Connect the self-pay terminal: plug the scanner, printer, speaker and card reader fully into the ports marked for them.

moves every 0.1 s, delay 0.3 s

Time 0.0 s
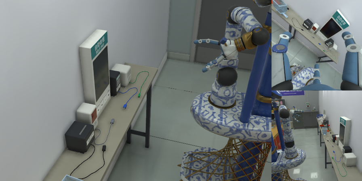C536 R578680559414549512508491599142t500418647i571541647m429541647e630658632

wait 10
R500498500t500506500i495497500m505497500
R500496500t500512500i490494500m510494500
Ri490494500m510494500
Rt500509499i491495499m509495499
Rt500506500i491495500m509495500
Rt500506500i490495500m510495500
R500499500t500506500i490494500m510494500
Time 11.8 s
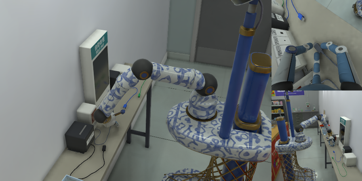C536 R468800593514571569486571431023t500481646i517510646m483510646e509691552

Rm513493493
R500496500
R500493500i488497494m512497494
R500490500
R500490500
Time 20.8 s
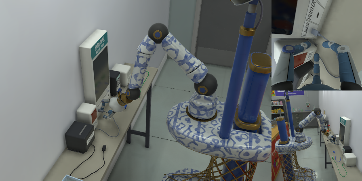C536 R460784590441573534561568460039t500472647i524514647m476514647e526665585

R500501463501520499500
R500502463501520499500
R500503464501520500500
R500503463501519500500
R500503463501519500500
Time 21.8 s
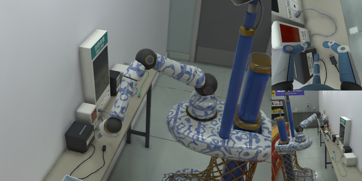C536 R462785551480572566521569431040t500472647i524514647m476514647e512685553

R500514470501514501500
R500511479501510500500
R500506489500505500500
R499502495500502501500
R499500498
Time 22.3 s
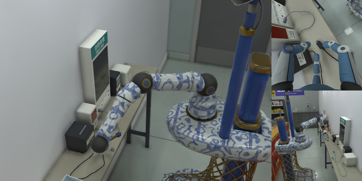C536 R462792533501571571499571429040t500472647i524514647m476514647e509705538

hold
hold
hold
R498501510t500505500i495498500m505498500
R497504519500501500500
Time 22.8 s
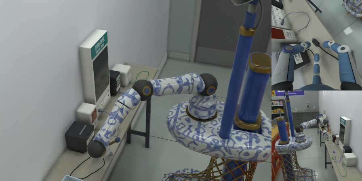C536 R462793531504571571496571430040t500472647i524514647m476514647e509708536

R496507521t500505500i495497500m505498500
R497509516t500503499i497498499m503498499
R498511509t500506498i492495497m507495497
R500512504t500502499i498499499m502498499
R500509501t500504499i495497498m505497498
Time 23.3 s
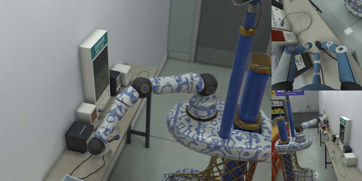C536 R461796539504571571496571430029t500478647i519511647m481512647e508707541

R500505500t500502502i502501502m501500502
R500503500t500507501i502502501m497502501
Rt500500499i498500500m502500500
Rt500503497i491496496m508496496
Rt500509495i483491493m516491493
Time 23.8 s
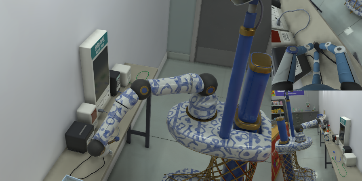C536 R460800540504570571496571430021t500483647i517509646m484509646e507710541

R500496500m515492493
R500493500t500507498
R500490500
R501490501i486497493
hold
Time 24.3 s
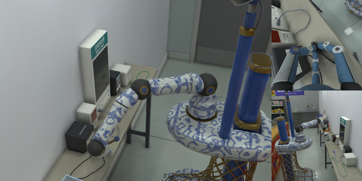C536 R460798540504571571495571430009t500492642i514503645m485503645e507709541

R500498500
hold
hold
hold
R502490508500496500500
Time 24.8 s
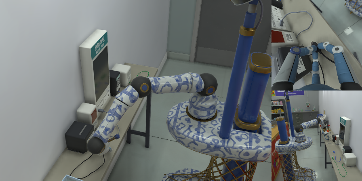C536 R460796540504571571496571430009t500492642i514503645m485503645e508707541

R504482517500490500500
R506482528501485500500
R507487534502483500500e506462526
R508492539503483501500i486498493e507466526
R509496540504483501500e508471522
R510498541504482501500
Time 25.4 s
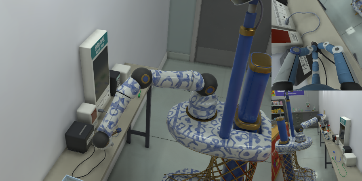C536 R462790548492570571507572431009t500492642i514503645m485503645e509692550

R509498541504482501500
R509498541504482502500
R509498541503482502500
R509498541503482501500
R509498542502482500500m515498494
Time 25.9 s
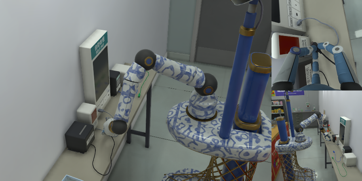C536 R466788569467564569526577441009t500492642i514503645m485503645e514678560

R509498542501482499500
R509498542500482498500e511489543
R509499542499482498500m515498493e515492558
R508499541498482498500e521494565
R505499540497481498500e528495566
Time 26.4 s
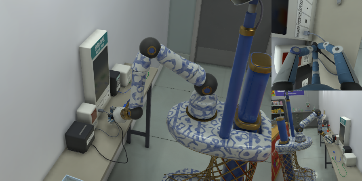C536 R470787591445562556543579456009t500492642i514503645m485503645e520670575

R501500537497481497500e533497563
R491502530497483497500e530502553
R481504522498486497500e523508542
R477505514498489497500e514511531
R480504508499492498500e509510521
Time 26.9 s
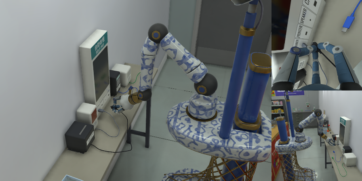C536 R472788611433567534559575470009t500492642i514503645m485503645e533668606

R487502504499496499500e504507512
R493500502500498500500i485499494
R498499500500499500500
R499500500
Ri485498493
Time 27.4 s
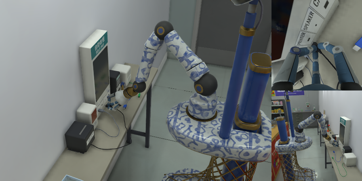C536 R463789616432570523566571478009t500492642i514503645m485503645e538672615

hold
Ri485497493
Rm516498493
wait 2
R497499501501498499500
R493498502502497498500m516499493
R492498502502497499500
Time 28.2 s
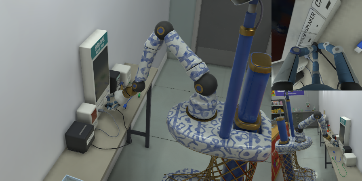C536 R463790616432570522566571478009t500492642i514504645m485503645e538672616

R494499501
R496500502
R496500502i486496493m514497493
hold
hold
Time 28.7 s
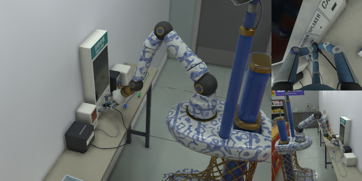C536 R460789617432571521568571482009t500493642i514504645m485504645e537672615

hold
R496500501t500505497i480493488m520493489
R494500501t500506496i478492487m521492487
R492500502500500500500m522492487
R491501502
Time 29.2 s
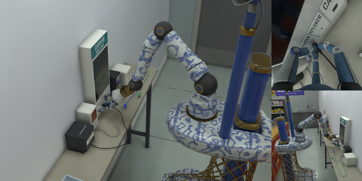C536 R459789617433571521568571482008t500493642i514504645m486504645e536672614

R490501503t500504498
R490501503
Rt500502499
R493500502
hold
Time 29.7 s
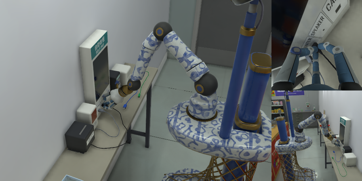C536 R457789618433571521569570482007t500496640i514505645m486504645e536673614

hold
R494500501t500501500i489495494m512495494
R496500501t500500501i499500500m501500500
R498500500t500499500i501500500m499500500
R501500500t500498500i501500500m499500500
R504500499t500497500i501501500m499501500
R507500497t500496501i501502500m498502500
R511498496t500489503i505505500m495505500
